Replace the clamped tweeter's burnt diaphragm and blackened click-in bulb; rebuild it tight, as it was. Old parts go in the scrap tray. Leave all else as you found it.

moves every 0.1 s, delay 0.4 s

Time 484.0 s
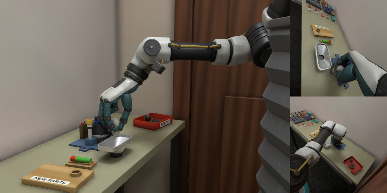C511 R480562446500600500409500459003t517537623i523554623m505556623r490543556l478542551e579505445

R499491499
R499488499t501521491i498489496m501489495
R500490499
hold
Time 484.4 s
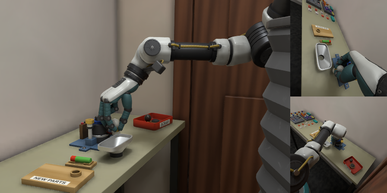C511 R480561446500600500409500459003t517538622i523555624m505557624r490543556l478542551e580504446

hold
hold
hold
Rt500511496i499494498m500494497
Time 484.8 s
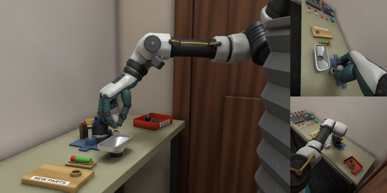C511 R480558446500600500409500459003t517538622i523556624m506557624r490543556l478542551e580503447

R500500499t500501500i500499500m500499500
Rt500498500i500502500m500502500
Rt500496500i500504500m500504500
Rt499492500i500509500m500508500r500499502l500499501
Rt499490501i500511501m500509500r500498506l501497503
